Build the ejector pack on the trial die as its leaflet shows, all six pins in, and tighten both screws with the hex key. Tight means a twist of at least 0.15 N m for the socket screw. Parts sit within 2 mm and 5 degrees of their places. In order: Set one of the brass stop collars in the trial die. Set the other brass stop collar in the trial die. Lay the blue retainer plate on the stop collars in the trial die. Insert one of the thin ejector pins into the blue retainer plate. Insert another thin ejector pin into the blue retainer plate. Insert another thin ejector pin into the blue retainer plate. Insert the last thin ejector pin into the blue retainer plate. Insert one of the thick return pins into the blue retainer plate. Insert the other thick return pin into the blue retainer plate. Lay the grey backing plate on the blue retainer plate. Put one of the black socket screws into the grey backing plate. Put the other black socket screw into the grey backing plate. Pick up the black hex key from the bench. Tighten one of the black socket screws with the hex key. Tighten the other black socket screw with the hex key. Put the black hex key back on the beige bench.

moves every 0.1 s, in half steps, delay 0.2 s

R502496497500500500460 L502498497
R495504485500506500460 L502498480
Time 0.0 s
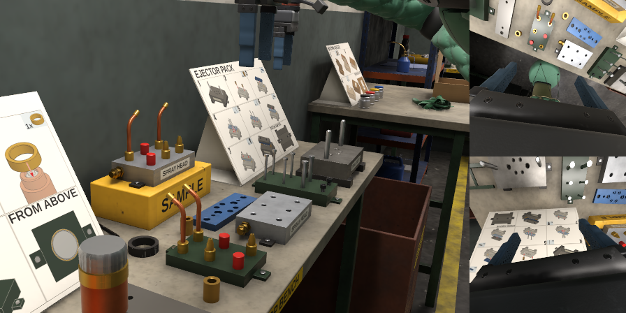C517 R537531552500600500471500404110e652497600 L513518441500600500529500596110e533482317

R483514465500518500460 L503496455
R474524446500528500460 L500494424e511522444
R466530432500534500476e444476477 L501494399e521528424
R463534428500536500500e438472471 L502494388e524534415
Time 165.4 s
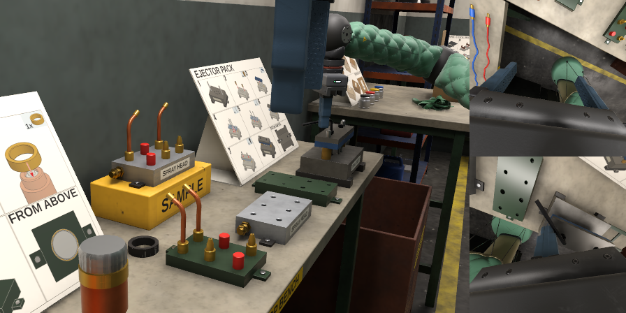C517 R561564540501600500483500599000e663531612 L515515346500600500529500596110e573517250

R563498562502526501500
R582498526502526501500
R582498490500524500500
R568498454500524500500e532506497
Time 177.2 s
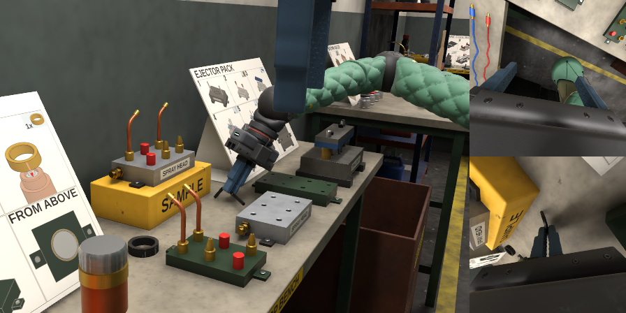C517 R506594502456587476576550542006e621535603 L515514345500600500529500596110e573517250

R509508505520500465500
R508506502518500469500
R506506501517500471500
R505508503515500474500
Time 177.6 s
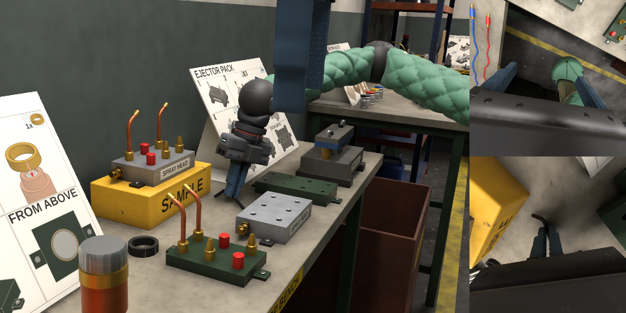C517 R508597503479597488585524547007e610528596 L515515345500600500529500596110e573517250

R503506502512500479500
R503502502507500488500
hold
hold
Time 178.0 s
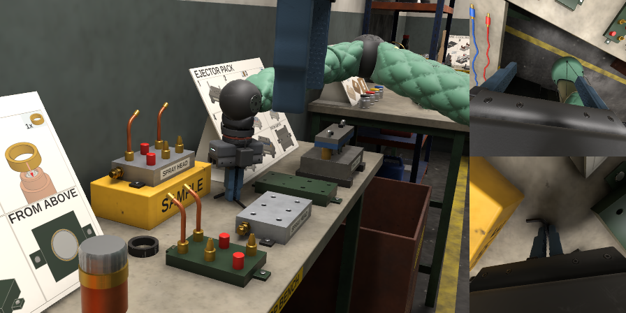C517 R508599503498600499587502549007e601524590 L515515345500600500529500596110e573517250

R503474502500500500490
R502446501
R502416501
R501400498e503460490
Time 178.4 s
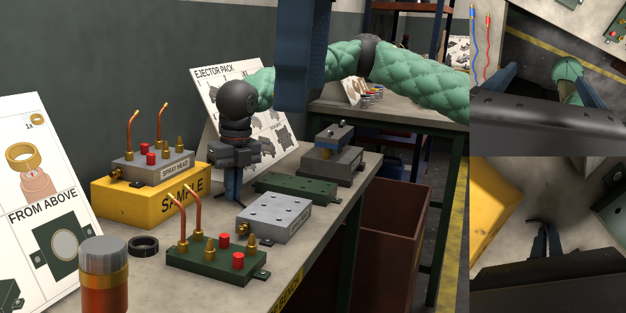C517 R508597503500600500587500549007e600523589 L515514346500600500529500596110e573517250

R496390495e498454483
R485392489e486458476
R466402478e466462462
R448414466e448464449
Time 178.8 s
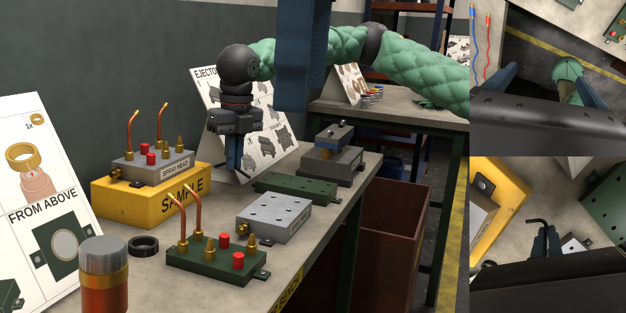C517 R508578503500600500587500549006e602514588 L515514345500600500529500596110e573517250

R432438454e432474438
R422460448e422484432
R417478443e416494426
R416490442e418500422
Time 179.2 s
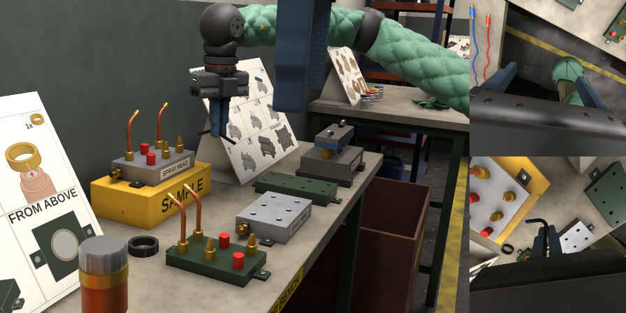C517 R497560496500600500587500549006e593506578 L515515345500600500529500596110e573517250

R412496440
R412498440
R414498441
R416502442
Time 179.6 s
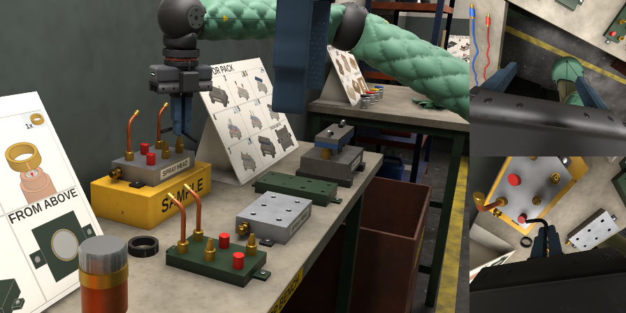C517 R479558483501600500587499549006e578505562 L515515345500600500529500596110e573517250

R416518442
R423536446
R442562457
R461584471
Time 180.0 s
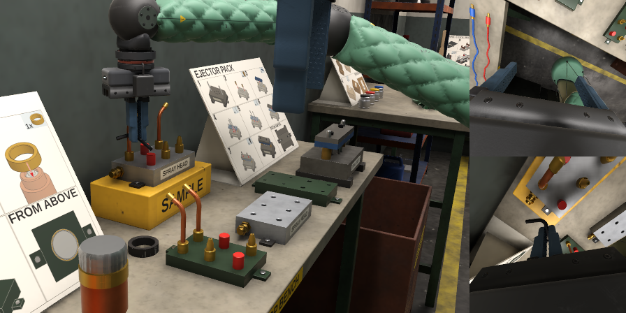C517 R460559470501600500587499549006e563507544 L515515345500600500529500596110e573517250

R479596484
R492596491
R499584495
R500570496
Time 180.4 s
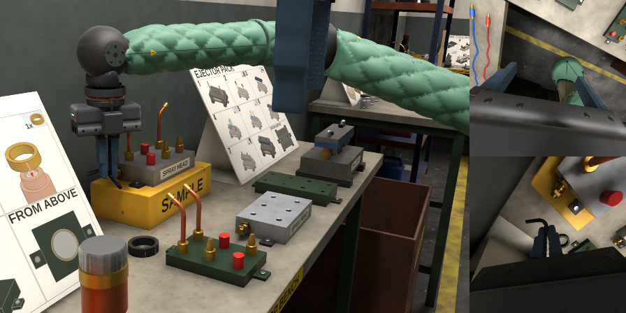C517 R450576462501600500587499549006e555516535 L515515345500600500529500596110e573516250

R500556496e484534484
R500550496
R500538496
R501526498
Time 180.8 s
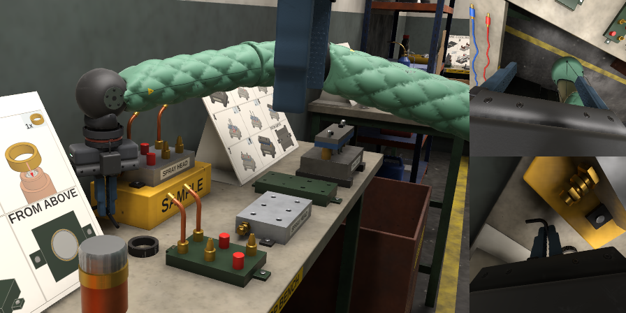C517 R450592460500600500587500549006e553524535 L515515345500600500529500596110e573517250

R502510501
hold
hold
hold
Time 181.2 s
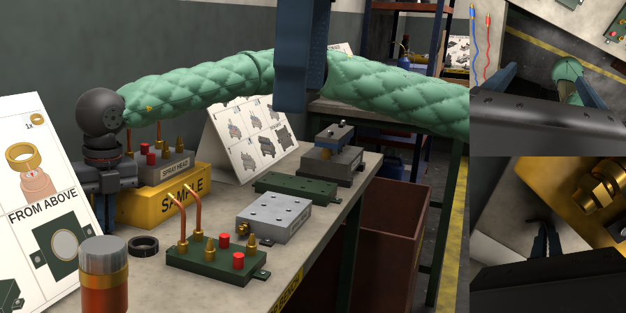C517 R449599460500600500587500549006e552527534 L515515345500600500529500596110e573517250

R502498501499500502512
hold
R503496502
hold
R503494502
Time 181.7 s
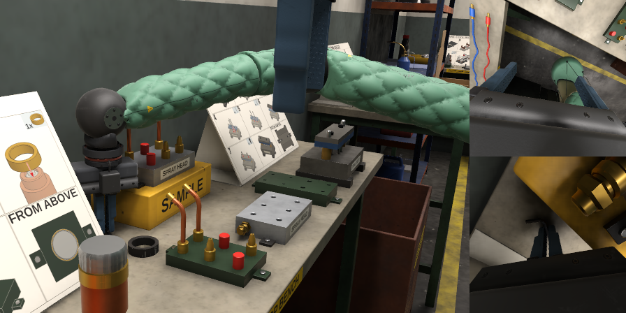C517 R449599460499600500587501549007e552527534 L515515345500600500529500596110e573517250

R503476502
R504454505
R506432506
R508418509
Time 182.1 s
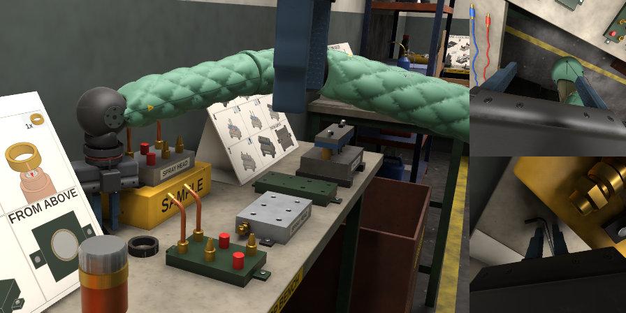C517 R449597460500600500587500549018e552526535 L515515345500600500529500596110e573517250

R509414508
R515414502
R530418487
R547420474
